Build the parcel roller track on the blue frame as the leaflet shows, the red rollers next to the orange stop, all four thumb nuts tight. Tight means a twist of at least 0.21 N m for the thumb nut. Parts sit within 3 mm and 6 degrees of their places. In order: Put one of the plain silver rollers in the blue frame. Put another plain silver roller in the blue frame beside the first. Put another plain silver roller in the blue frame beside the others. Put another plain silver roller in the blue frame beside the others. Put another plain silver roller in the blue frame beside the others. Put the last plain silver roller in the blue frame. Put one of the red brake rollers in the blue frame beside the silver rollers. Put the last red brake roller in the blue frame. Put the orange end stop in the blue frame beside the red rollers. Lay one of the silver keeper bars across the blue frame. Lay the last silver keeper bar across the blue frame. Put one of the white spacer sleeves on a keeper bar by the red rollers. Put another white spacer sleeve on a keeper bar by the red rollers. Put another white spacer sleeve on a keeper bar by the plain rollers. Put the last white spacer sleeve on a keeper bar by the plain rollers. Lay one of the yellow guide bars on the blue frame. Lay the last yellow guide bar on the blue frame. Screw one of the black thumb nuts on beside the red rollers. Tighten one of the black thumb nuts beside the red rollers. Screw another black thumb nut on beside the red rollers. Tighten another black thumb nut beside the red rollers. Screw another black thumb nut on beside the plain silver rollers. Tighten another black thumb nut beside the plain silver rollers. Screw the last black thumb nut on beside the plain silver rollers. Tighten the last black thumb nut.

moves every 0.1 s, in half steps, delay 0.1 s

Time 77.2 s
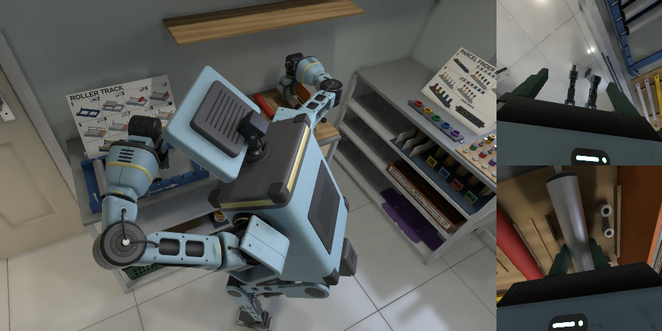C549 R570762607500600501589500545037e604706538 L442706409500600500531500595110e440672335

R436446444e512492490
R426456437e507492495
R422466433e504498497
R420470432e496500505
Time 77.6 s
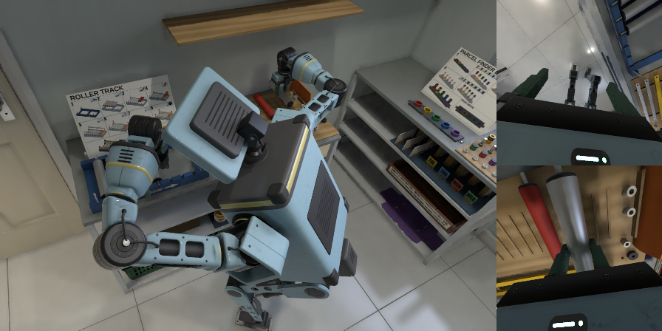C549 R556754595500600501589500545037e606705536 L442706409500600500531500595110e440672335

R420474432e492502507
R418480431
R416482430
R417484428
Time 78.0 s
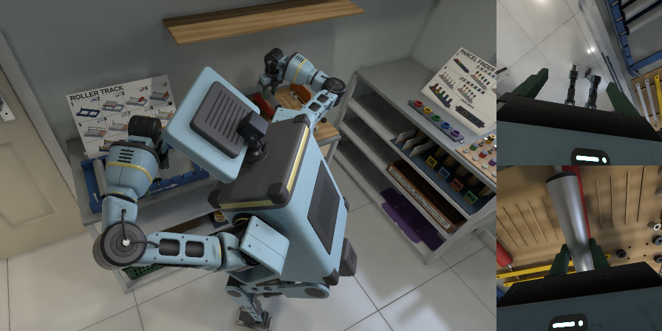C549 R539750581500600501589500545037e604705538 L442706409500600500531500595110e440672335

R419486429e468504524
R418488431e458512531
R416490430
R419492429
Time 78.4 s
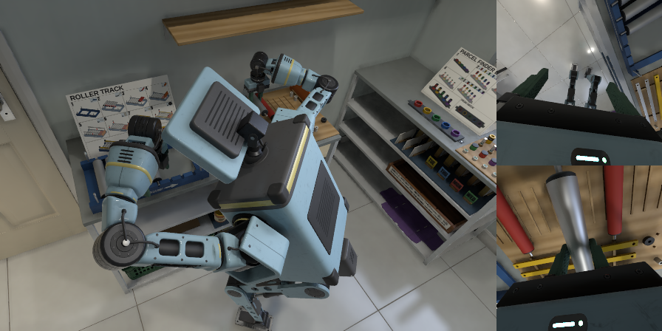C549 R522747565500600501589500545037e595706544 L443706409500600500531500595110e440672335

R419494429
R418494431
R418494431499502502500
R419496429
